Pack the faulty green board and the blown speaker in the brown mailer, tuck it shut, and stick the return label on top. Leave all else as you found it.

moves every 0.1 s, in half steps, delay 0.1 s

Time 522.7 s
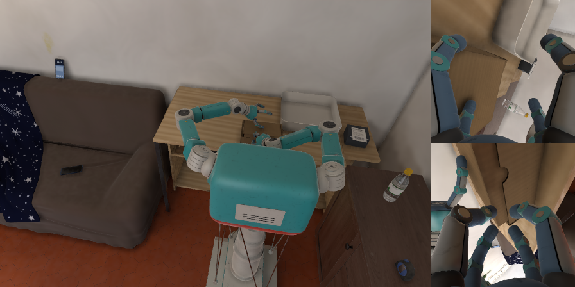C544 R563765532478553582418535455024t500481623i519500624m500519623r482500623e644730508 L576759573582552525506450586112t500561624i560500624m500436622r440500623e466732531

R546484509497506495500 L496488488509496499500m500498500
R570476516494508492500r496500500 L496482483512496499500
R590468520493512490500 L495478472516496498500m500501501e478490493
R598466521492512489500 L493480459518498497500m500504501e474498491
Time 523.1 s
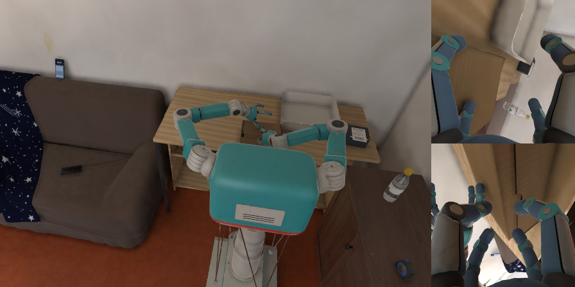C544 R575761535485557581417538458039t500473623i527500624m500526623r474500623e652726506 L575757571581549531503443582114t500561624i560500624m500434622r440500623e463731530

R599466523491514487500 L493482449517500496500m500505501e476512490
R601466525491514487500 L491484445515500497500
R602468523492514489500 L493490451515500497500
R603472521492512489500e566460441 L495502462512500499500
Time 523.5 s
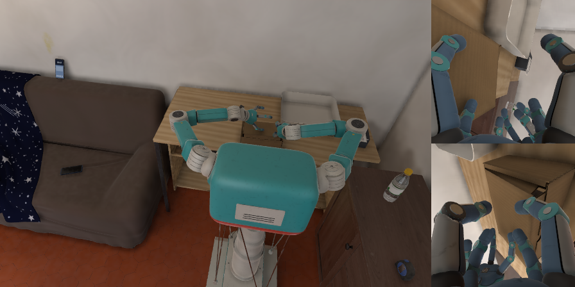C544 R600754541500563577417543464040t500473623i527500624m500526623r473500623e673716494 L573753559582543537501433574109t500561624i560500624m500438623r440500623e457735528

R605480517493510490500 L497516475507500500500
R606490511494508492500 L499528488
R607502506495506493500 L499532496
R609508502497506495500 L500528500
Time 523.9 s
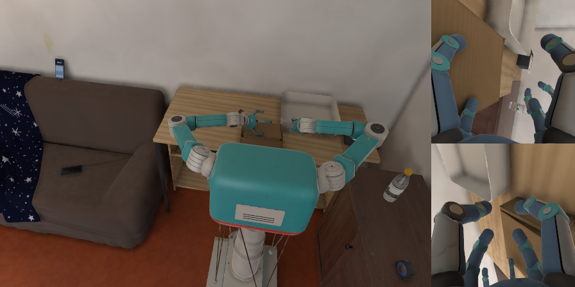C544 R621752544508567574418546467040t500473623i527500624m500526623r473500623e683711483 L572758556582541539501431572108t500561624i560500624m500440623r440500623e457739527

R608512500498506497500 L500518500
R609512502498504497500 Le500502500
R609512502498504497500
R609512502497504495500 Lm500496500
